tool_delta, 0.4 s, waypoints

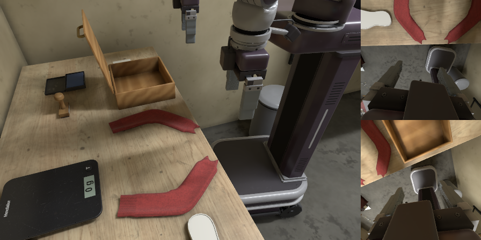R 19 310 779, -1 100 0, -11 0 99, 94. L 119 318 434, 0 100 0, -11 0 99, 94. Base. Camera 519, -1 66 75, 100 2 0

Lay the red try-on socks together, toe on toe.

R505503502500499500500 L505503501500499500500 B582453499
